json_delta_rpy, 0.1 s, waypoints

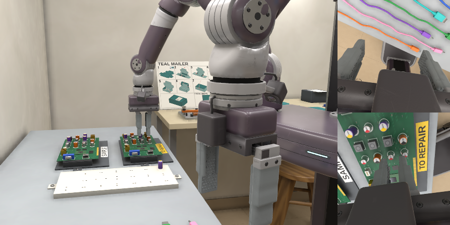R 262 -499 52, 0 0 -100, -96 29 0, 19. L 430 149 132, 0 0 -100, 0 -100 0, 94. Base. Camera 688 447 319, -47 -86 -19, -88 48 0

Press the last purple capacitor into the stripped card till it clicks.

{"right": {"position": {"x": 16.7, "y": 79.9, "z": 0.1}, "rotation": {"roll": 0.1, "pitch": 0.0, "yaw": 0.7}, "grip": 0.21}, "left": {"position": {"x": 0.0, "y": 0.7, "z": -0.1}, "rotation": {"roll": -0.1, "pitch": -0.1, "yaw": 0.0}}, "base": {"forward": 0.4, "left": -0.3, "turn_left": 0.0}}
